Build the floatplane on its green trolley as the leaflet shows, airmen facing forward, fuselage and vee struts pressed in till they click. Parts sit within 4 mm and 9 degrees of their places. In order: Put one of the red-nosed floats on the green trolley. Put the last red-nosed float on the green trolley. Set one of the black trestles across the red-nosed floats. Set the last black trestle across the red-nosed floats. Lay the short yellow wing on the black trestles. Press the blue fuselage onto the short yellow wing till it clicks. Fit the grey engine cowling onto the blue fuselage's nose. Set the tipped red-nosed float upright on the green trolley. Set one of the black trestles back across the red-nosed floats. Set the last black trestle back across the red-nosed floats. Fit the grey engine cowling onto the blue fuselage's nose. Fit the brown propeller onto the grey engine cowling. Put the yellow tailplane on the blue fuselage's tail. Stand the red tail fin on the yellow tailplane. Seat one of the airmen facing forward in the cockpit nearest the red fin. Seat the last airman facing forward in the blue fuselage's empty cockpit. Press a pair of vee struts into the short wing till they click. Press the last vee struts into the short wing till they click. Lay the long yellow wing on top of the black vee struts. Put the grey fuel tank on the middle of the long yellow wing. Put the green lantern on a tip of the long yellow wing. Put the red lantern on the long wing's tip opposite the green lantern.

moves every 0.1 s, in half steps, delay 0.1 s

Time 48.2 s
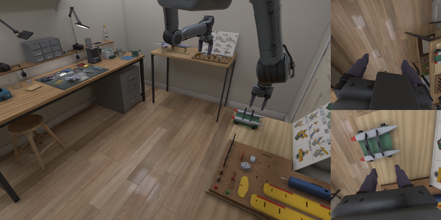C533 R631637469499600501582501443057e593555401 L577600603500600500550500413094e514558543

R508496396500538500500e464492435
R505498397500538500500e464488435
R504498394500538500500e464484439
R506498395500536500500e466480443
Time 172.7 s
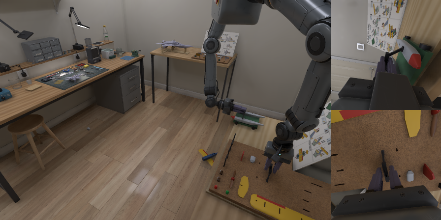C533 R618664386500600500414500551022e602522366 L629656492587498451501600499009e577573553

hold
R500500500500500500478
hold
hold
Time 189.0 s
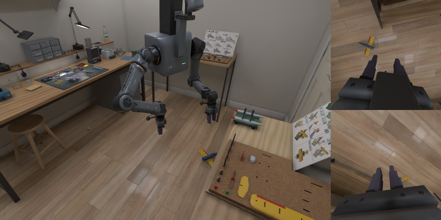C533 R494736531500600500476500597022e442638479 L596720547511599487422500437048e568675641

L500508500e500506500
L500504500
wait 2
R500502500
R500506500 L500506500
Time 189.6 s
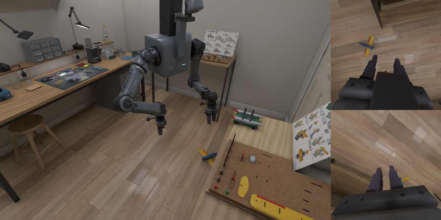C533 R494737531500600500476500597022e442639479 L596720547511599487422500437048e568676641

R500514500e500512500 L500514500e500512500
R500522500e500524500 L500522500e500524500
R500530500e498532499 L500530500e500534500
R500536500e500536500 L500536500e500538500
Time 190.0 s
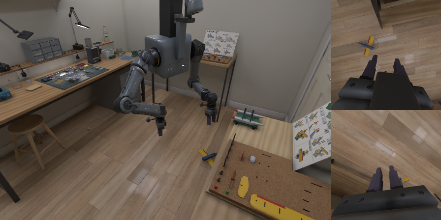C533 R494740531500600500476500597022e442641479 L596724547511599487422500437048e568679641

R500544500e500540500 L500544500e499540502
R500550500e499542502 L500550500e497540501
R500548500e499542502 L500548500e497540501
R500544500e499540502 L499544502e500540500
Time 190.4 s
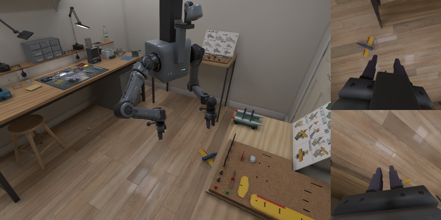C533 R494749531500600500476500597022e442650480 L596733547511598487422500437048e568687641

R500540500e500540500 L500540500e500540500
R500540500e500540500 L500540500e500540500
R500540500e500540500 L500540500e500540500
R500538500e500540500 L500538500e500540500
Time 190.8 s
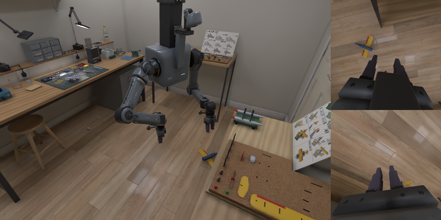C533 R494760531500600500476500597022e442662480 L596744547511599487422500437048e568698641

R500540500e500540500 L500540500e500540500
R500540500e500540500 L500540500e500540500
R500540500e500540500 L500542500e500540500
R500538500e500540500 L500540500e500540500
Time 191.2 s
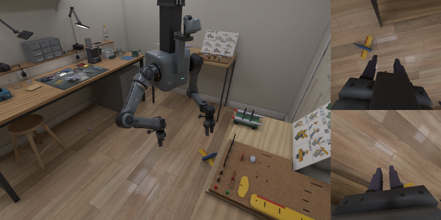C533 R494768531500600500476500597022e442668480 L596752547511599487422500437048e568705641

R500538500e500540500 L500538500e500540500
R500540500e500540500 L500540500e500540500
R500540500e500540500 L500540500e500540500
R500542500e500540500 L500540500e500540500
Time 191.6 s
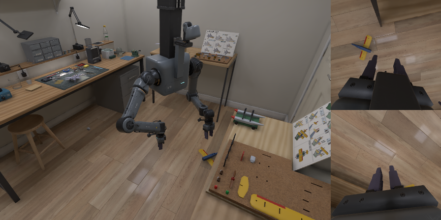C533 R494777531500600500476500597022e442677480 L596761547511599487422500437048e568714641

R500540500e500540500 L500538500e500540500
R500540500e500540500 L500540500e500540500
R500538500e500538500 L500538500e500540500
R500538500e500538500 L500538500e500540500
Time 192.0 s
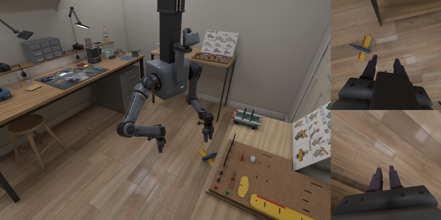C533 R494786531500600500476500597022e442686480 L596769547511599487422500437048e568723641

R500538500e500540500 L500540500e500540500
R500542500e500540500 L500542500e500540500
R500540500e500540500 L500540500e500540500
R500538500e500540500 L500538500e500540500
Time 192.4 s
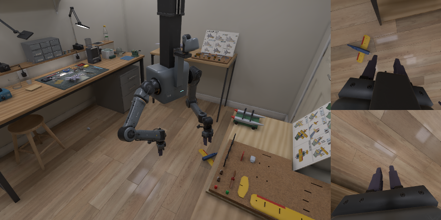C533 R494795531500600500476500597022e442695480 L596778547511599487422500437048e568732641

R500540500e500540500 L500538500e500540500
R500540500e500540500 L500540500e500540500
R500540500e500540500 L500540500e500540500
R500536500e498538499 L500536500e500540500
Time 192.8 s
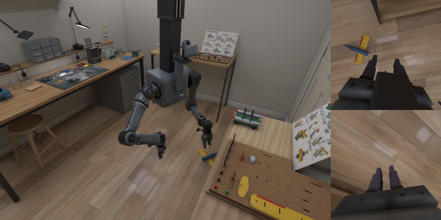C533 R494805531500600500476500597022e442706480 L596788547511599487422500437048e568743641

R500530500e499536497 L500530500e503540499
R500520500e501528498 L500522500e503532499
R500512500e501516498 L500512500e500518500
hold
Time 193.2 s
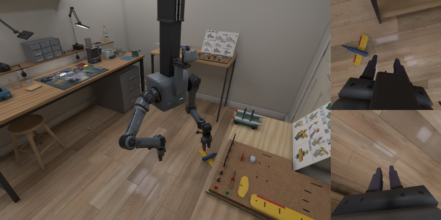C533 R494810531500600500476500597022e442713479 L596794547511599487422500437048e568750641

hold
R500502500 L500502500
hold
hold
R500510491496506496540 L501514512499494502500
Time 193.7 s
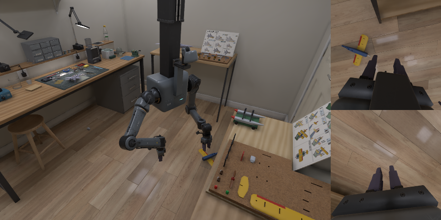C533 R494811531500600500476500597022e442713479 L596794547511599487422500437048e568750641

R500522478491514491540 L501528525501486503500
R497532467487520487540 L499542538500478504500
R496538460482526482540 L499552547499472506500
R497540453481528479534 L502558550501470507500
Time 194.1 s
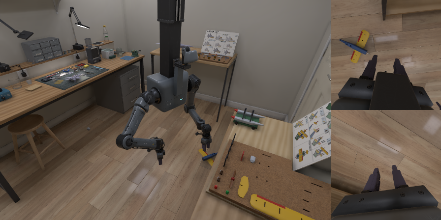C533 R494816525507599492488509599043e437711480 L597801553510599488431498428048e565749645

R496540451482528478500 L507556548500470504500
R499540448481528475500 L511554546500470504500
R500546442481532470500e494530526 L515562550502466505500
R499554435480538463500e497544537 L518574558502460505500
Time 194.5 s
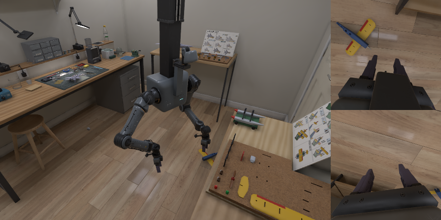C533 R493825515520595475512523597070e434711483 L598814564508599490450495413048e554747648

R496558428480540456500 L521582564502456505500
R494558428479538453500 L525584566501454507500
R497558427481536453500 L531584563501454507500
R499558426483534449500 L538584557504454506500
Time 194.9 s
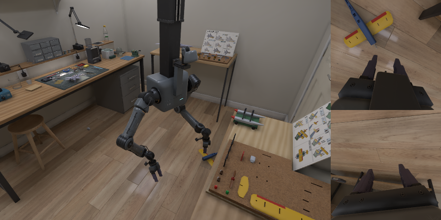C533 R492838499538580453547526584070e434722492 L603832578505600493483494402048e540746641

R500552433487530451500 L543578553504456504500
R503544445491524455500 L541570548503460504500
R501540453494520459500 L538568544503462504500
R497534462495516466500 L544570542503462504500
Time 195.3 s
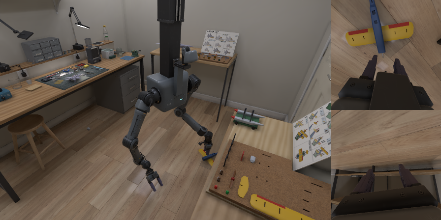C533 R492849485552559438571512570070e440736507 L612850589502600497516496401048e541748629

R496528469495512475500 L548570542503462504500
R499518479497508483500e539538582 L542560532504468502500
R500510491498504490500e527522558 L532546521504478502500
Re517510529 L515530510502488501500
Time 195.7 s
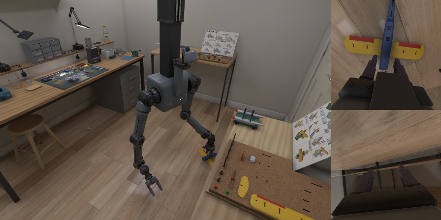C533 R491854479556547432577500564070e450748528 L622865598500600499542500409048e556751619

L503518504
L495510497
hold
hold
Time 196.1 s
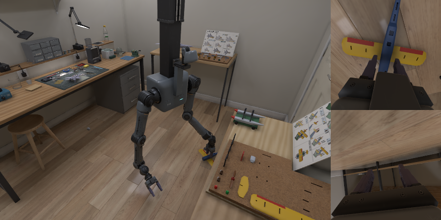C533 R490854478556547432577501564070e451748530 L622868598500600500544500410048e559752619

hold
hold
hold
L498514499
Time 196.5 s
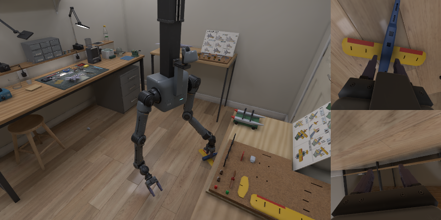C533 R491854479556547432577500564070e451748530 L622868598500600500544500410048e559752619

L498530499
L502534501
L504534502
L502526501
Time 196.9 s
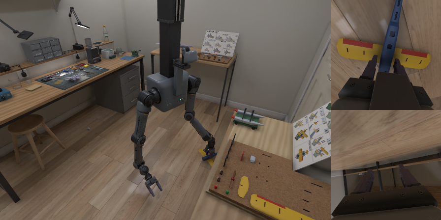C533 R491854479556547432577501564070e451748529 L622875598500600500544500410048e566752617

L500516500
L498508499
hold
hold
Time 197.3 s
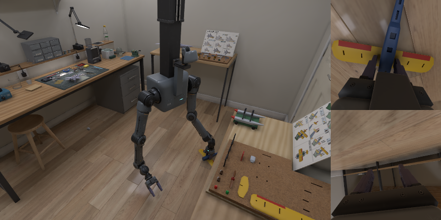C533 R491854479556547432577500564070e451748529 L622877598500600500544500410048e568752616

L502500501501500498460
L502500501500500500460
L500500500500500500460
hold
